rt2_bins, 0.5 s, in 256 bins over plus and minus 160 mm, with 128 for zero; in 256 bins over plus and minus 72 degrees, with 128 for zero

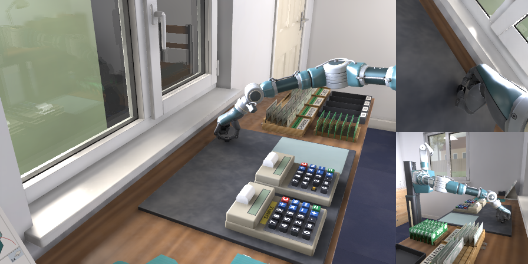R 726 -342 771, 0 0 -100, 99 14 1, 7, tips 17 30 107, 18 61 108, 7 44 72, -10 40 64, -21 39 57. Base. Camera 656 982 1413, 13 -90 -42, -99 -13 -1

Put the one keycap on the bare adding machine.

0 112 149 152 128 128 124 255 128 130 127 128 126 127 128 128 125 128 128 125 128 129 126 128 128 128
